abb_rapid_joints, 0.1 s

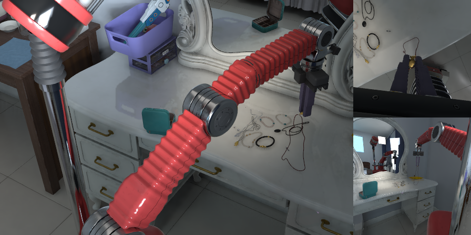R joints -28 48 39 0 92 -160, 663 337 1049, 2 1 -100, 12 -99 -1, 13. Camera 43 -837 2037, 14 77 -62, 98 -20 -4
MoveAbsJ [-27.6,47.6,39.0,0.1,92.2,-159.6], vmax, fine, tool0;
g_MoveTo 13.2;

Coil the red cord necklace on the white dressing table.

MoveAbsJ [-27.0,43.8,50.0,0.2,86.2,-142.9], vmax, fine, tool0;
g_MoveTo 9.8;
